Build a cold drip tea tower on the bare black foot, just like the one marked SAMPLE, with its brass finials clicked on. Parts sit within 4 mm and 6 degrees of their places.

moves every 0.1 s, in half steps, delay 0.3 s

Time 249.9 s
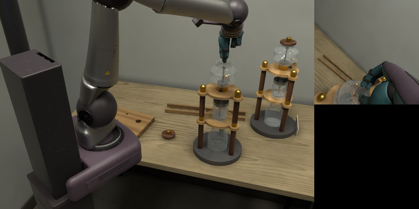C531 R557606503505599512516487598015t515530624i524560625m507561626r490543558l478541553e476535433

Rr500500502l500500502
Rr500500502
R494488499t500489500i500511500m500511500r500500502l500500502
R490468503i500512500m500512500r500500502
R475462511
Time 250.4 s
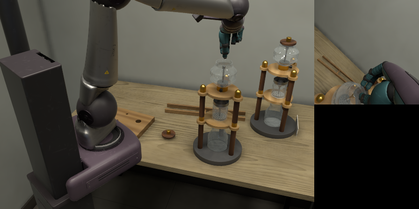C531 R557605503505599512516487598014t515532625i524561626m507561626r490541563l478540557e476535433

R454478520497500500500l501500501
R435512531r500499501
R421546537l501499501
R417574541497502503500
R418590540
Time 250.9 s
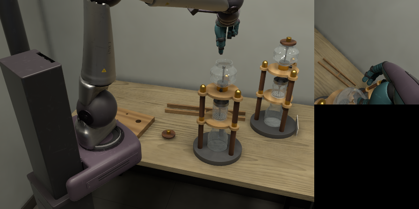C531 R550601506505599511516488598036t515522625i524572626m507572626r490541565l479540559e469533436

R423598538496502501500
R429602533496502501500
R433606532494502502500
R438608531
R439612530496500501500
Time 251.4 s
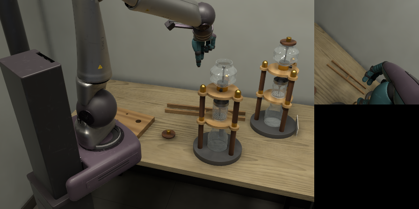C531 R533619515504600509517491598036t515521625i524572626m507573626r490540566l479539560e464532439

R442614527496500501500
R444616526496502501500
R448616525496502501500
R452618524496502501500
R457620520497502503500
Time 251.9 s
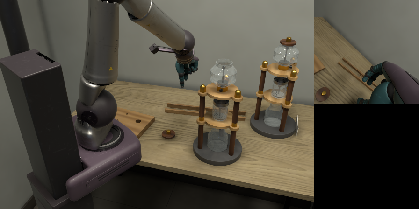C531 R519647522502600504518495598036t515521625i524572626m507573626r490540566l479539560e479535438

R461622519497502503500
R466624515
R472624513496500501500
R476624509
R485610507
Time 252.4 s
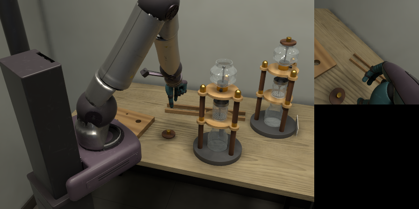C531 R511671527500600502520498598036t515521625i524572626m507573626r490540566l479539560e509550444

R491590502
R497560500
hold
hold
R499500498500502500500
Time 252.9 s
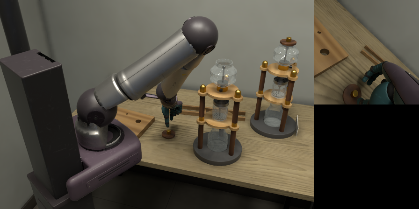C531 R508694528500600500519500598036t515521625i524572626m507573626r490540566l479539560e529573449

hold
hold
R499518498
R499534498
R499548498
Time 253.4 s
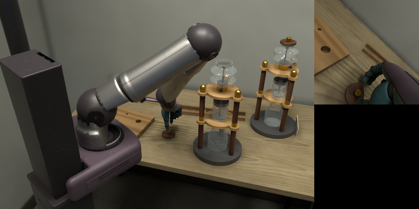C531 R508695528500600500520500598036t515521625i524572626m507573626r490540566l479539560e530575450

R499544498
R499530498
hold
hold
Rt500506500i500494500m500494500
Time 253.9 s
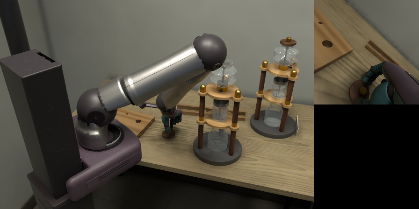C531 R508703528500600500520500598036t515521625i524572626m507573626r490540566l479539560e535584451

hold
Rt500506500i500494500m500494500
Rt500505500i500494500m500494500
Rt500505500i500494500m500494500
Rt500505500i500494500m500494500
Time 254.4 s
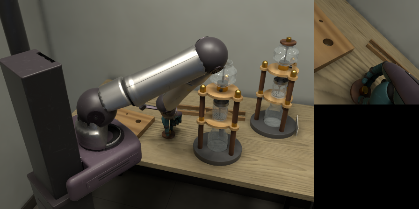C531 R508703528500600500520500598025t515527625i524567626m507567626r490540566l479539560e535585451

Rt500505500i500494500m500494500
Rt500506500
Rt500505498i500498499m499497498
Rt501511496i499495498m499495497r500501498l500500498
R499498498t501516494i498493497m499493496r500500497l501500497
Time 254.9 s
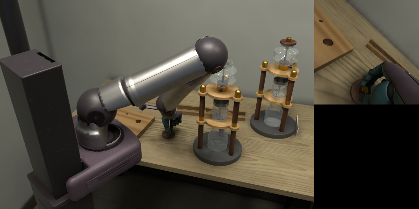C531 R508703528500600500520500598012t515532625i524559626m507559627r490540566l479539560e535585451

R499484498t501516494i498492497m500493496r500500497
R499470498r500500497l501501497e488470495
R499460498m500493497r500500497e479458494
R499458498r500500497l500500498e478456495
R499470498r500500497l500500498e482466497
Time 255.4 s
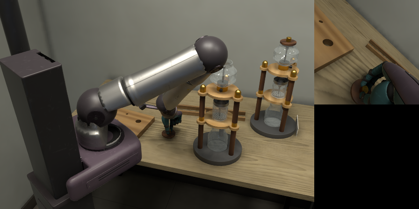C531 R508701528500600500520500598009t515534624i524559625m506559625r490540562l479539556e534582451

Re490482501
Ri498491497r500501497l500501498
R499498498
hold
R499494498r500501499l500501499
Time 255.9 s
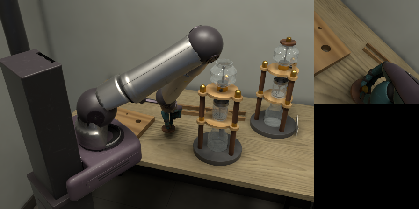C531 R508696528500600500520500598009t515535624i524559625m506559625r490540558l479540553e531576450

R499472498
R500442500
R503408497r499501499l500501499
R506386495500498500500
R509372492
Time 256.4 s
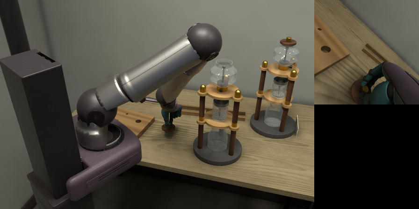C531 R508692528500600500520500598009t515534624i523559626m506559625r490542557l478541551e528572450

R512370490
R517368489
R521370488e328408490
R527370485500498500500
R530370483
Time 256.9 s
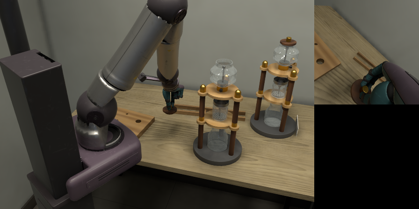C531 R511666527500600500519500598009t515534624i523559626m506559625r489542556l478542551e500544446

R536372481
R540374477498498501500
R546376474
R549378472
R554382468
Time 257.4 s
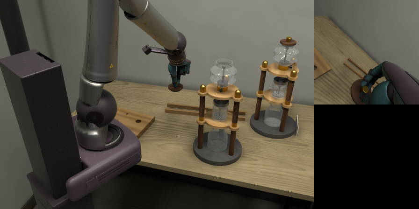C531 R518638523501600500518499598009t515534624i523559626m506559625r489542556l478542551e469533443

R558386467500498500500
R564390465
R570392462
R575398458
R582404455498498501500
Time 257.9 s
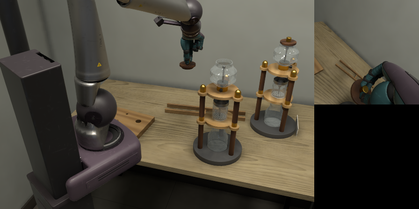C531 R530612517501600500517500599009t515534624i523559626m506559625r489542556l478542551e459532442

R588418453
R592436452
R583474456
R566510463
R540538477
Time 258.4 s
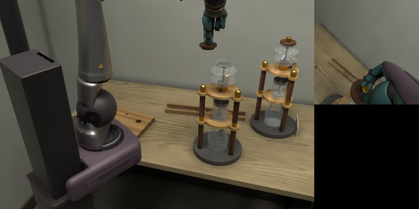C531 R550592507500600500516500599009t515534624i523559626m506559625r489542556l478542551e468533442

R520548486
R506548495
R499542498
R497528500
hold
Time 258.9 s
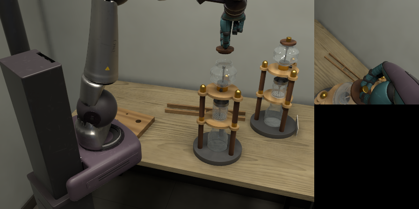C531 R557599503500600499516501599009t515534624i523559626m506559625r489542556l478542551e476534441

hold
hold
hold
R499506496502500499500
R499512496
R499516496
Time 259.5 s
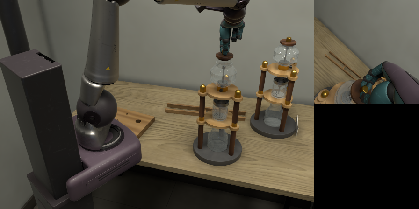C531 R557603503500600500516501599009t515534624i523559626m506559625r489542556l478542551e477535441

R500516497503500500500
R499516498
R499516498
R499512498
hold
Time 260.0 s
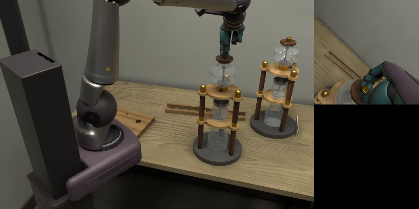C531 R557606503500600501516499599009t515534624i523559626m506559625r489542556l478542551e477535440

Rt501514496i499490496r500501500
hold
hold
Rt501508498i499496499m500497499
Rt501501499i499501500m500501500r500499500
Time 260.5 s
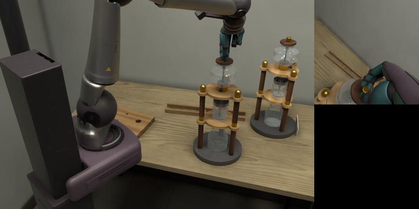C531 R557608503500600501516499599009t514534624i524558625m506558625r490543556l478542551e478535440

Rt501498499i499503500m500502500
Rt500496500i500505500m500504500
Rt500491500i500510500m500510500r500499502l500499501
Ri500509500r500497503l501497503
Rt500496500i500505500r500499506l501498506
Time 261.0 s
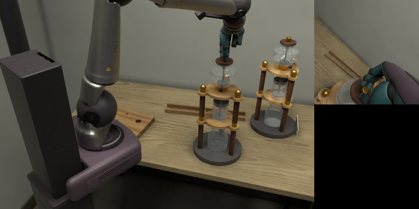C531 R557608503500600501516499599015t515531624i524561625m506561625r490542556l478542551e478535440

Rl501499503
R497486497r500500503l500500502
R497464497r500500502l500500502
R495442497r500500502
R491426495r500500502
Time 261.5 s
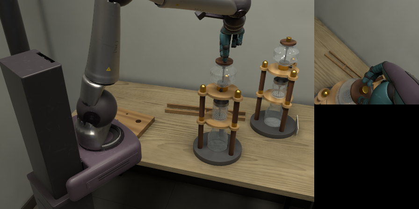C531 R557607503500600501516499599030t515525624i524569625m506570625r490540562l478540556e478535440

R477426485t500487500i500512500m500512500r500500502l500500502
R458438472t500485500i500515500m500515500r500500502
R437456459l501500501
R421472449l501500501
R419484450m500501500
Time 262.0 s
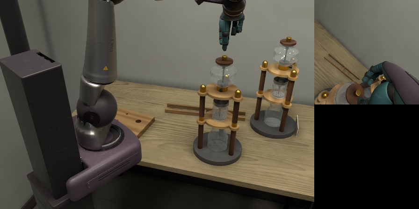C531 R554594501500600501516499599049t515515624i524579625m506580626r490540565l478540559e471533441

R432490456
R452494470
R476496484
hold
hold
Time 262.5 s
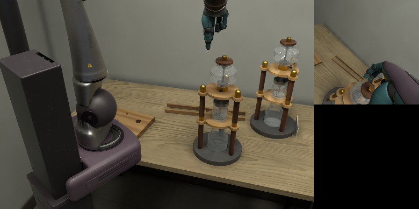C531 R538590491501600501516499599060t515509624i524584625m506584625r490540566l479539560e452532443

hold
hold
hold
hold
hold
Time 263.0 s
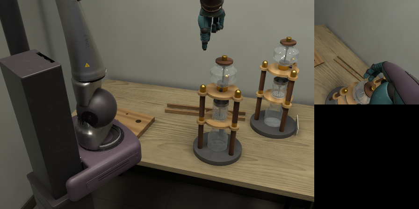C531 R538590491500600501516499599060t515509624i524584625m506584625r490540566l479539560e451532443

hold
hold
hold
hold
hold
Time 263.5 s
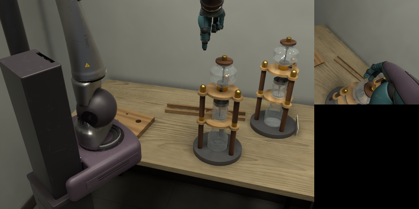C531 R538590491500600501516499599060t515509624i524584625m506584625r490540566l479539560e451532443

hold
hold
hold
hold
hold
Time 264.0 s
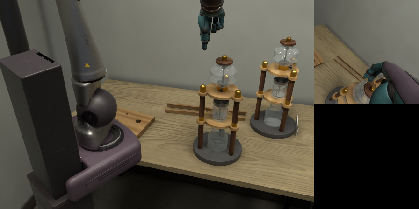C531 R538590491500600501516499599060t515509624i524584625m506584625r490540566l479539560e451532443

done
